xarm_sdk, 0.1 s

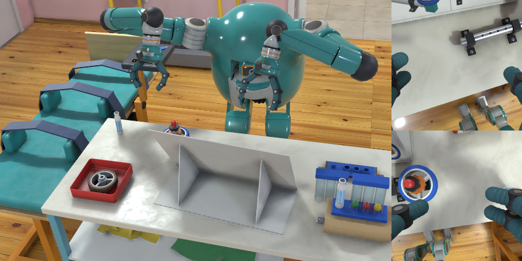R 450 -322 234, 38 -9 -92, -20 -98 1, 60, tips 0 -39 137, 12 38 138, -12 38 138. L 456 55 203, 44 -21 -87, -42 -91 1, 108, tips 0 63 145, 12 -62 147, -12 -62 146. Base. Camera 1863 209 1128, -78 -21 -59, -20 98 -8
right.set_servo_cartesian([450.3, -322.4, 234.0, 179.3, -22.6, -11.2])
right.set_gripper_position(406)
right.move_thumb(0.0, -39.4, 137.3)
right.move_index(11.5, 37.9, 138.3)
right.move_middle(-11.5, 38.1, 138.5)
left.set_servo_cartesian([455.7, 55.1, 203.1, 179.4, -29.4, -24.5])
left.set_gripper_position(728)
left.move_thumb(0.0, 63.5, 145.3)
left.move_index(11.5, -61.8, 146.6)
left.move_middle(-11.5, -61.7, 146.4)
base.move(0.0, 0.0, 0.0)

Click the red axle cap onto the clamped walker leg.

finish()
